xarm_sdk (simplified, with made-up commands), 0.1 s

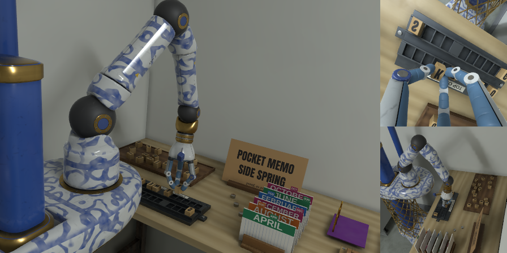R 374 -77 69, -20 -5 -98, 4 100 -5, 15, tips 0 -26 146, 9 6 147, -9 6 146. Base. Camera -536 -602 611, 84 46 -30, 51 -86 10
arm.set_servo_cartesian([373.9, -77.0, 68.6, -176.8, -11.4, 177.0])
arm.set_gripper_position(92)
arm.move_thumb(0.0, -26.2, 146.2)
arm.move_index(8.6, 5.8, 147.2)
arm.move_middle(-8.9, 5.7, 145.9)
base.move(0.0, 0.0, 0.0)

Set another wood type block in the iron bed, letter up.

arm.set_servo_cartesian([372.5, -82.7, 63.2, -176.3, -11.7, 177.7])
arm.set_gripper_position(4)
arm.move_thumb(0.0, -19.4, 144.1)
arm.move_index(9.2, 1.0, 146.6)
arm.move_middle(-9.4, 2.5, 145.5)
base.move(-0.1, 0.1, 0.0)
